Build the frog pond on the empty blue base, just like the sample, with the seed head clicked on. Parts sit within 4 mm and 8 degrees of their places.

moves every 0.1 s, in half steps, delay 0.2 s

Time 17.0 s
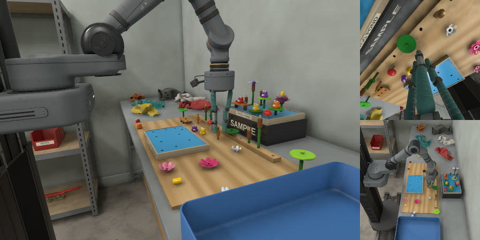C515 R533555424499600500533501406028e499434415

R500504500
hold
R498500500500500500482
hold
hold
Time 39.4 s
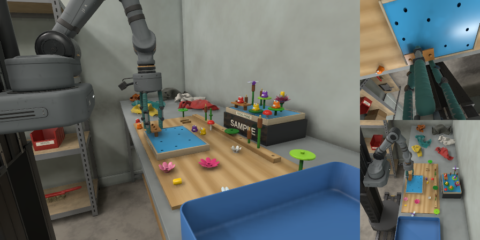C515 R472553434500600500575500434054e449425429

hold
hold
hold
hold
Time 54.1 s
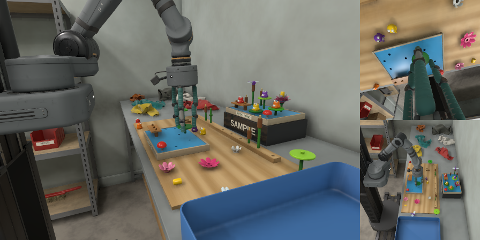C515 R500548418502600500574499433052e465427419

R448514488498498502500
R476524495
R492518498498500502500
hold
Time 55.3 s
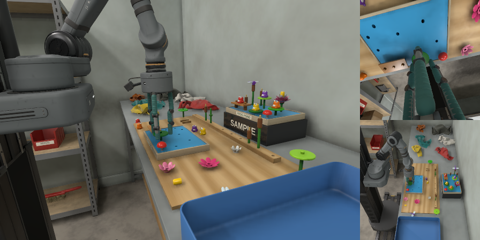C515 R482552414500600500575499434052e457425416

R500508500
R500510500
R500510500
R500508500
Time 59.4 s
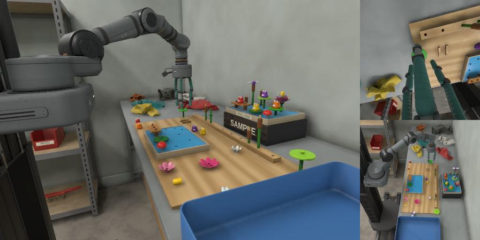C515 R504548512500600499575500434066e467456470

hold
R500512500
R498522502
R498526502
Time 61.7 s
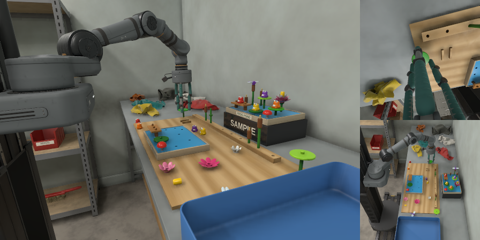C515 R503554512500600500575500434052e467458471

R496474452
R495484420e484450459
R492490400
R491490390
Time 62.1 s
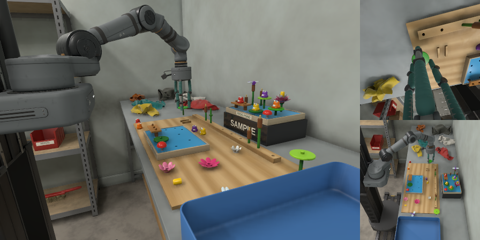C515 R503550508501600501575500434052e466452467

R491490386
R491490384
R491490386
R493492386
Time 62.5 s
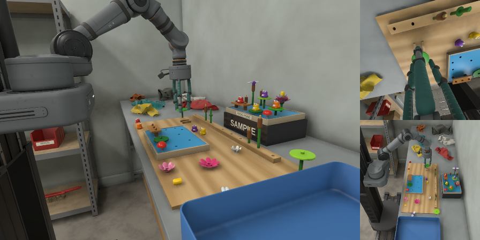C515 R501547484501600502575500434052e462440455

R493494384
R493494384
R491494386e496482442
R493496386
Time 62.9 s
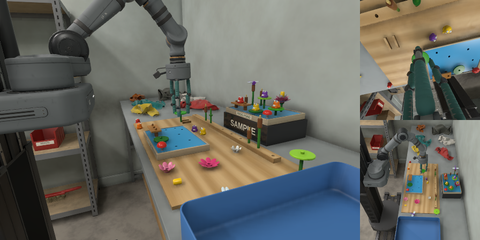C515 R500546459501600501575500434052e460431441

R493496386498500502500
R493496386
R493498384
R493498386
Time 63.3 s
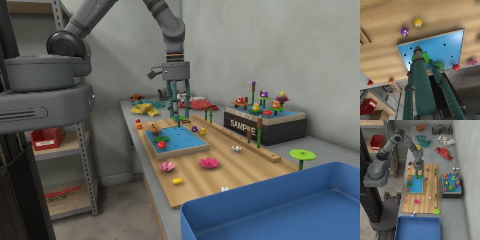C515 R497545434501600501575500434052e459426427

R494498396
R498502412
R498514442498500502500
R499524472
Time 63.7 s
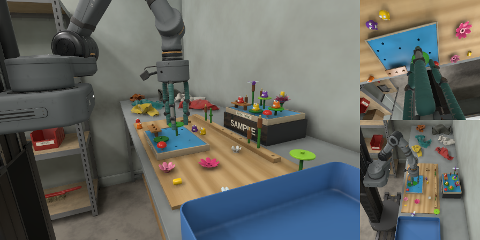C515 R496544410501600501575500434052e460423414

R500518492
hold
hold
hold
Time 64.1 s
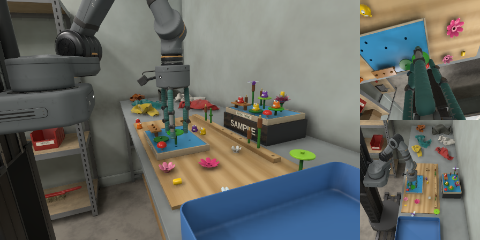C515 R495548402500600500575500434052e464425409

R502502498
R502504498
R502506498
R500508500
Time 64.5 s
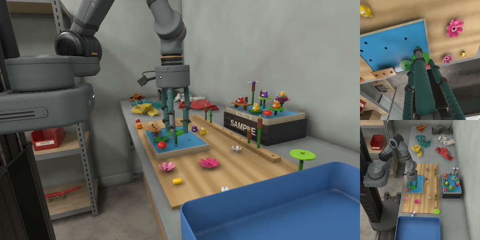C515 R495548402500600500575500434052e464425410

R500510500
R500510500
R500510500
R500514500
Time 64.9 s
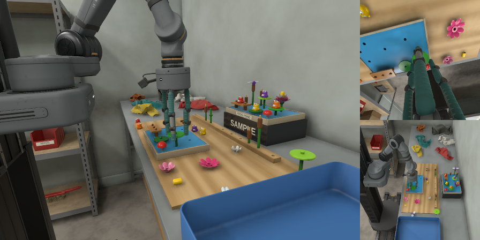C515 R495549402500600500575500434052e465426409

R502500500
hold
hold
hold
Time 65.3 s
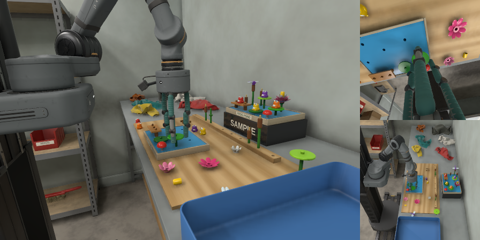C515 R495550402500600500575500434052e465426409

hold
hold
hold
hold
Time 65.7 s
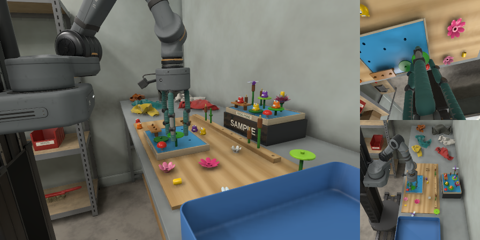C515 R495550402500600500575500434052e465426409

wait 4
R500496500
R500494500
R498496500
hold
R498504500
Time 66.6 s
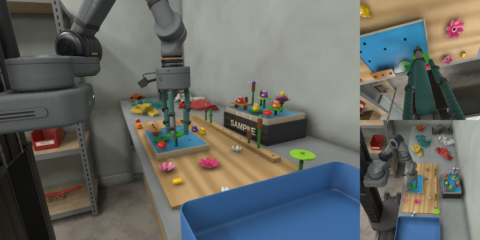C515 R495549402500600500575500434052e464425409

R500508500
R500510500
R500510500
R500510500
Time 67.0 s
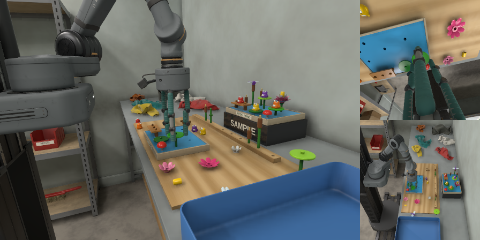C515 R495550402500600500575500434052e465426409

R500510500
R500510500
R500510500
hold
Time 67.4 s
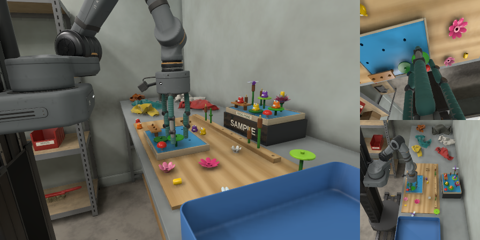C515 R495552402500600500575500434052e466427409

hold
hold
R500500500500500500510
R500500500500500500509
hold
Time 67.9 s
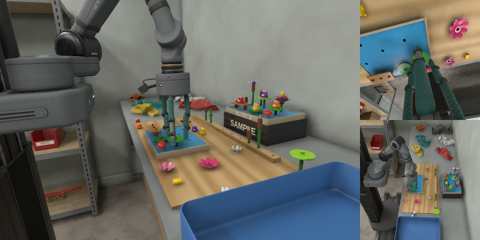C515 R495553402500600500575500434052e467428409

hold
hold
hold
R500486500
R504472498500500500505
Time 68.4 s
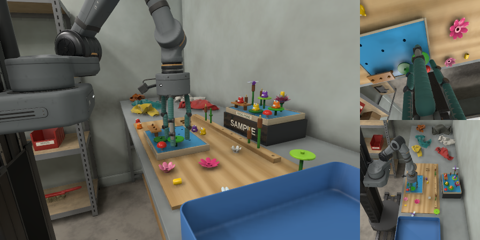C515 R495553402500600500575500434061e467428409

R525466487
R551472472500502500500
R574482461500504500500
R588490454500506500500
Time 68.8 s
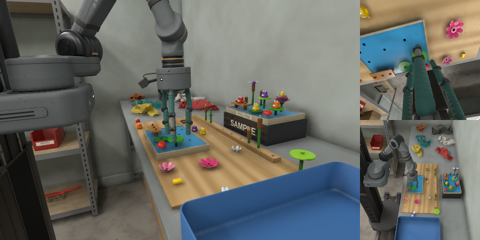C515 R497548401500600500575500434065e465425409

R594492450500506500500
R594492448500506500500
R594492450500506498500
R594494450500506498500
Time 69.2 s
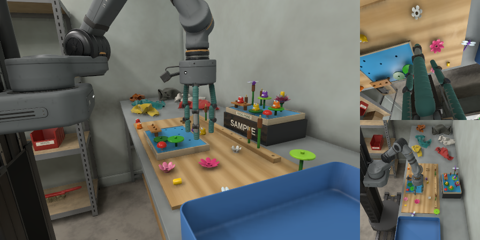C515 R515545391500600500573500431066e476429403

R594494450500506498500
R594496450500506498500
R594496450
R594498450500504498500
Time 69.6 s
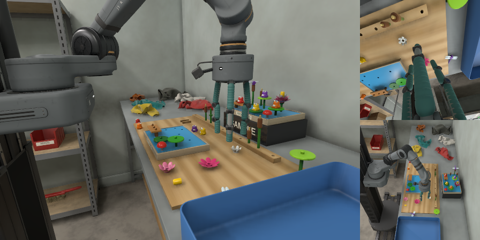C515 R535543380499600500569501428066e491435395

R594498448500506498500
R592498450500506496500
R582500455500506496500
R570504465
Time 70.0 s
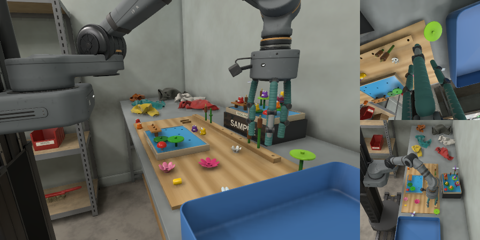C515 R556542369498600500567501425066e506445385

R545516478500502496500
R522522491500502494500
R508516500500500494500
hold
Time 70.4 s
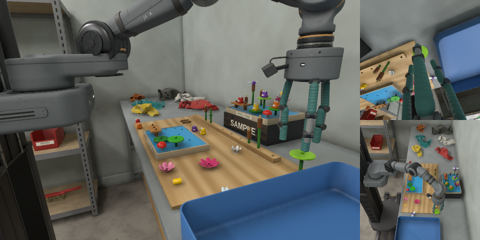C515 R570544361499600500564501423066e516455377

R500500500
hold
hold
R500510500
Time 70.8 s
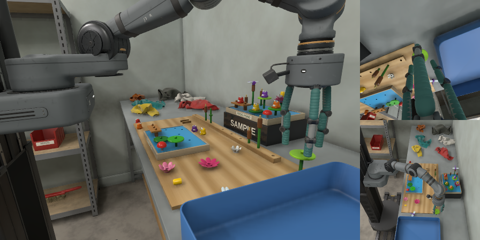C515 R571546361501600500564499423066e516456377

R498520498
R498526498e502520502
R500522500
R500512502
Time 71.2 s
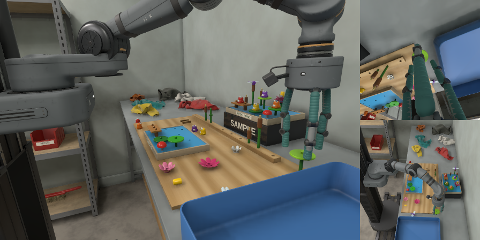C515 R571548361501600500564499423066e516457377

R500504500
hold
R500500500500500500482
hold
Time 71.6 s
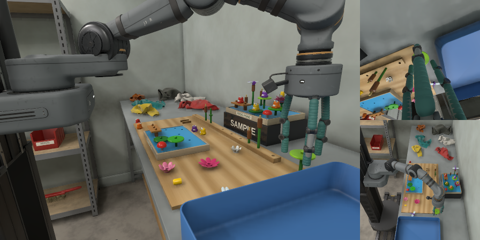C515 R571551361501600500564499423066e516459377

hold
hold
hold
R500500500500500500492
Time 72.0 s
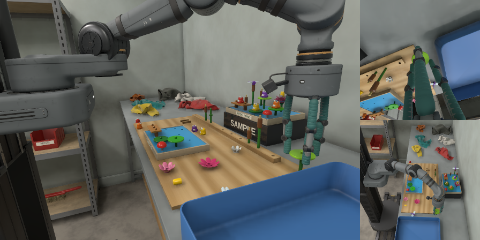C515 R571551361501600500564499423053e516459377

hold
hold
R500500500500500500504
hold
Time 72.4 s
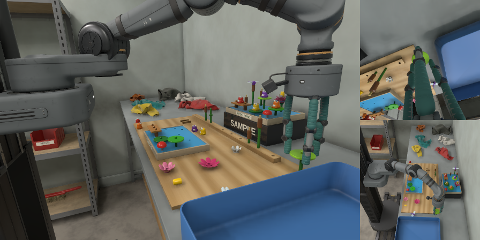C515 R571551361501600500564499423052e516459377

hold
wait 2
R498486504500500502500
R490474510
R469474527
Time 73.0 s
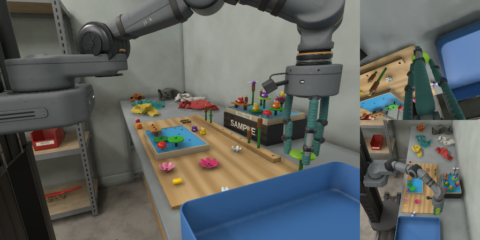C515 R571551361501600500564499423052e516459377

R450480548
R433484565500502502500
R425486571
R423488571
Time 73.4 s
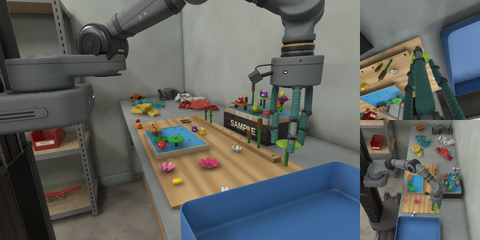C515 R563546368502600500564499423052e511452382

R421488573
R421488575
R421488575
R421488573
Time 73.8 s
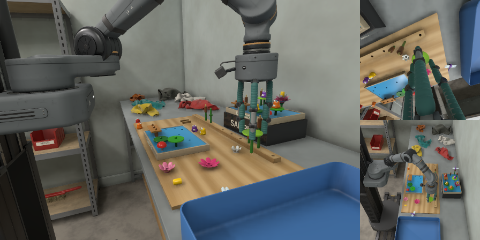C515 R546543384501600500563499423052e498441395

R421490573e438472551
R423492575e436476551
R423494575
R423496573
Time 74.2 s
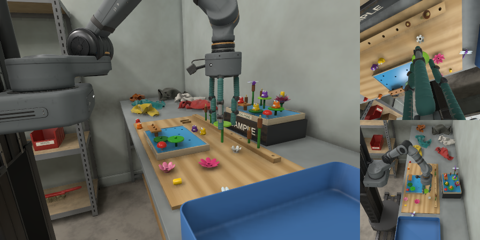C515 R529541400501600500563500423052e484432407

R423496573
R421494573
R423494573
R431498565500502502500
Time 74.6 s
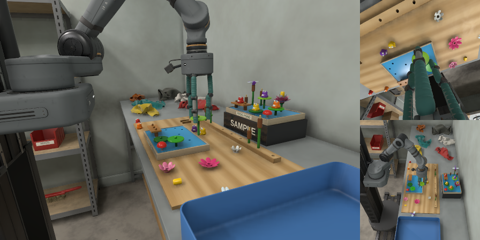C515 R512540417501600500563500423052e470427417

R444504554
R465514533
R483522515
R496516504
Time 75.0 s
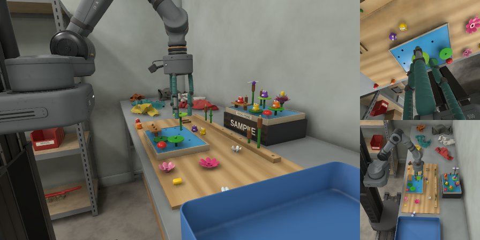C515 R499540430501600500563500422052e458424424

hold
hold
R500500500
R502502502
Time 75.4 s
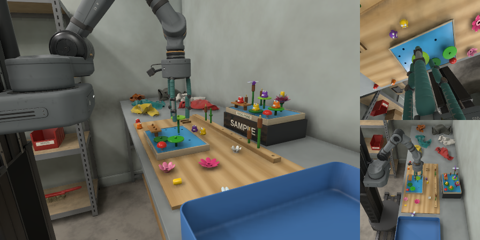C515 R498543431500600500563500422052e459425425

R502504502
R502506502
R500508500
R500508500
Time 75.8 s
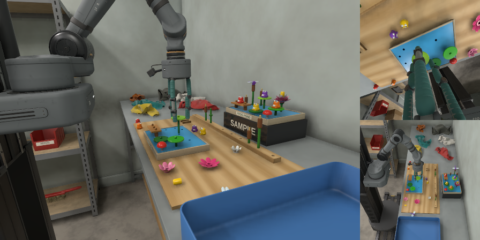C515 R498543431500600500563500422052e459425426

R500508500
R500510500
R500510500
R500508500
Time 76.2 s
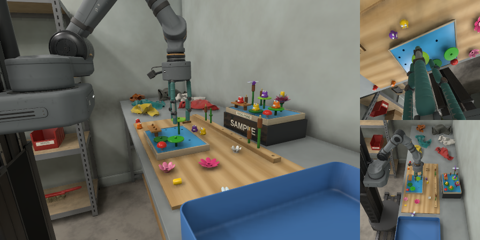C515 R498545431500600500563500422052e460426426

R500508500
R500510500
R500508500
R500504500
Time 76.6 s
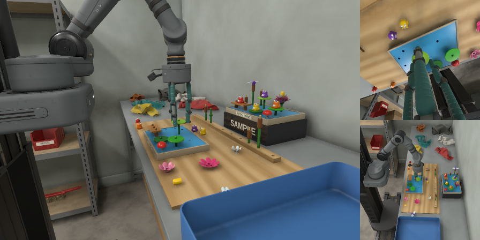C515 R498547431500600500563500422052e462427426

hold
hold
R500500500500500500510
R500500500500500500509
hold
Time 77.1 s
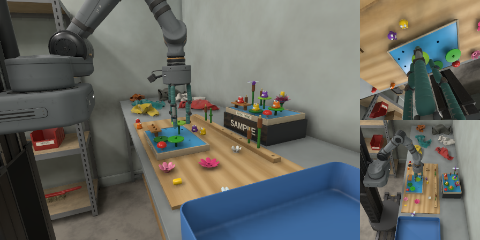C515 R498548431500600500563500422052e462427426

hold
hold
hold
R500486500
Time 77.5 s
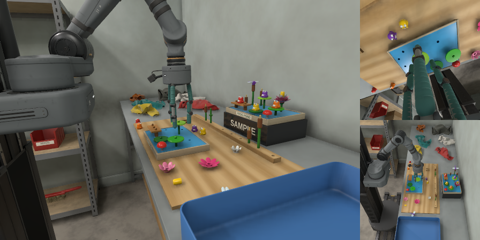C515 R498548431500600500563500422061e462427426

R496472504500500500474
R481470523
R462480546
R447494566498498500500
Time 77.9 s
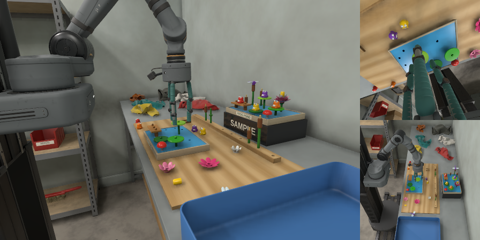C515 R498545431500600500563500422059e460426426

R439502580
R435506583e450506544
R435508583
R435508581
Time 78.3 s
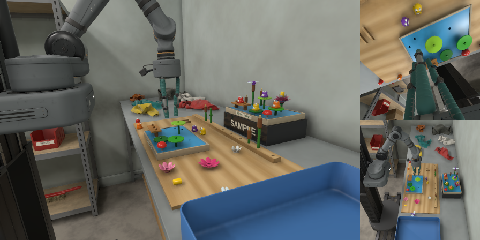C515 R487543445500600500563500423035e451424433

R437510581502498500500
R435514583
R435514583
R435516583500498500500
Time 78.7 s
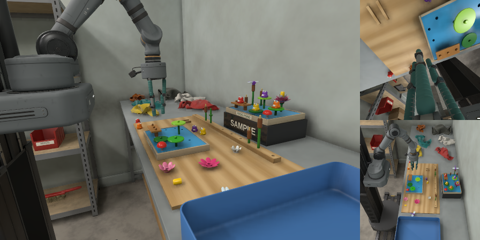C515 R473545463500600500564499423035e441426443

R437518581
R437520581
R437518579
R445518572502498500500
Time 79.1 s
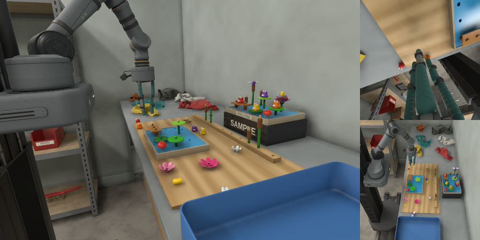C515 R459548481500600499564499423035e433429454

R456520558e469530531
R473524535e485526523
R487526515e501516518
R500516504
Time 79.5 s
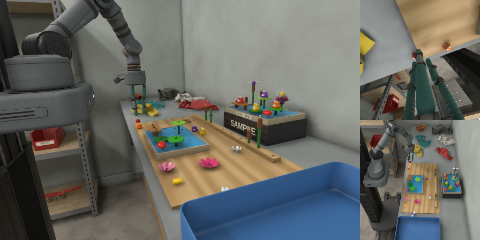C515 R446552497500600499565499424035e425436463

hold
hold
hold
R500510500
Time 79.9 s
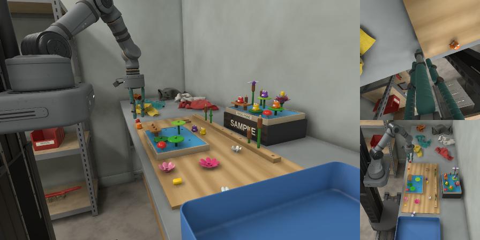C515 R445556499500600499565499424035e426438465

R498520502500502500500
R498524502
R498520502
R500512500
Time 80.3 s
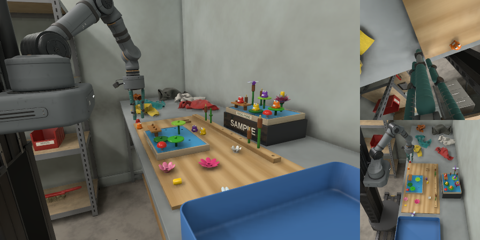C515 R445558499500600499565500424035e426439466

hold
hold
R500500500500500500481
hold
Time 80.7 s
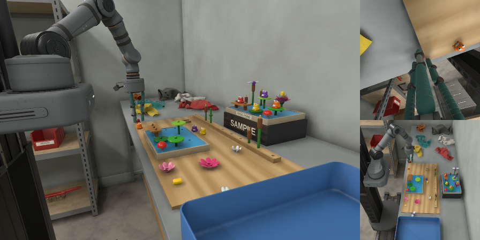C515 R445561499500600500564500423035e426441467

hold
hold
hold
hold
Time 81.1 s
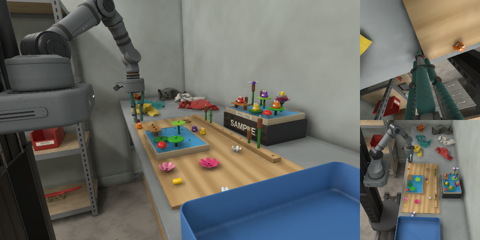C515 R445561499500600500564500423021e426441467

hold
R500500500500500500494
hold
hold
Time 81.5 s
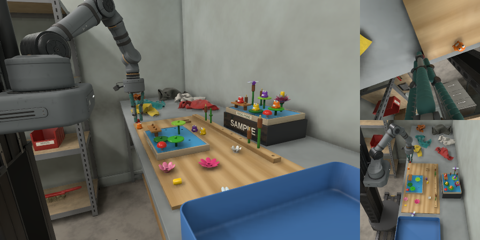C515 R445561499500600500564500423020e426441467

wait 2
R502484494
R507468486502496500500
R518464459502484502500
R531466433500474502500
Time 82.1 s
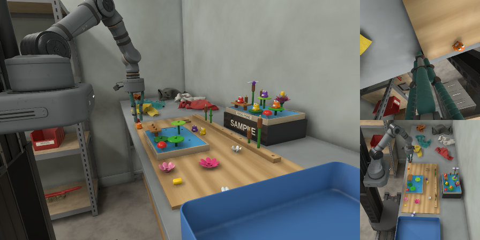C515 R445560499500600500564500424020e426440467

R542466414498468502500
R546466404498464500500
R546468400498462500500
R546470398498462500500
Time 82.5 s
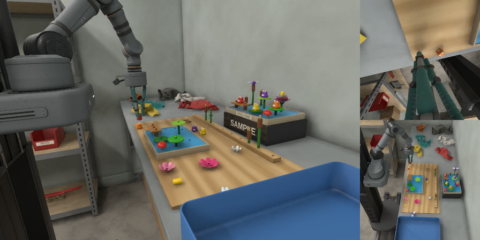C515 R451552486500600501577501436020e430431457

R548474396496460502500
R548478396496460502500e522478441
R548484396498460500500
R544486398498460500500
